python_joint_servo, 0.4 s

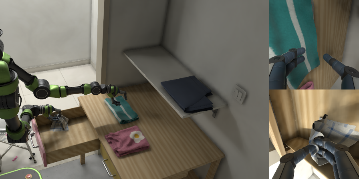R joints -72 13 64 93 70 102, 426 205 703, 68 1 -73, -73 0 -68, 0, tips 0 -5 142, 12 8 144, -12 7 145. L joints -11 34 58 9 -12 169, 845 70 839, 62 -12 -77, 75 -20 63, 44, tips 0 31 145, 12 -30 147, -12 -30 147. Torso joints 547. Base. Camera 53 -1356 2104, 43 69 -58, 88 -46 10
right.servo_j([-1.252, 0.227, 1.117, 1.617, 1.227, 1.773])
right.gripper.move(0.000)
right.move_thumb(0.000, -0.005, 0.142)
right.move_index(0.012, 0.008, 0.144)
right.move_middle(-0.012, 0.007, 0.145)
left.servo_j([-0.192, 0.587, 1.011, 0.155, -0.216, 2.948])
left.gripper.move(0.044)
left.move_thumb(0.000, 0.031, 0.145)
left.move_index(0.012, -0.030, 0.147)
left.move_middle(-0.012, -0.030, 0.147)
torso.move(0.547)
base.move(0.000, 0.000, 0.000)

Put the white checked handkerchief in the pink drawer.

right.servo_j([-1.240, 0.266, 1.022, 1.598, 1.222, 1.829])
right.move_thumb(0.000, 0.011, 0.133)
right.move_index(0.012, -0.004, 0.139)
right.move_middle(-0.012, -0.008, 0.138)
left.move_index(0.012, -0.029, 0.147)
